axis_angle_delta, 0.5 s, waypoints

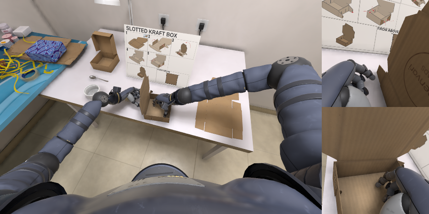R 478 -26 730, -14 20 -97, 81 59 0, 53, tips 16 -1 124, 15 91 126, 7 43 73, -10 40 65, -21 39 58. L 539 65 753, -17 -74 -65, -98 20 3, 52, tips 15 -1 125, 15 -92 126, 6 -43 74, -10 -41 66, -21 -39 60. Base. Head -5 58. Camera 116 -5 1345, 53 -4 -85, -8 -100 0

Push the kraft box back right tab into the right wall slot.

right position: -0.1 -0.2 -1.0; rotation: -0.24 0.90 -0.37 0.3; gripper: 5.4; thumb: -0.1 0.1 0.0; index: 0.0 0.2 0.0; middle: 0.0 0.0 0.0; ring: 0.0 0.0 0.0; little: 0.0 0.0 0.0
left position: 2.1 -2.1 0.0; rotation: -0.17 0.86 -0.48 10.6; gripper: 5.2; thumb: 0.0 -0.1 0.0; index: 0.0 0.0 0.0; middle: 0.0 0.0 0.0; ring: 0.0 0.0 0.0; little: 0.0 0.0 0.1
base: 0.0 0.0 0.0
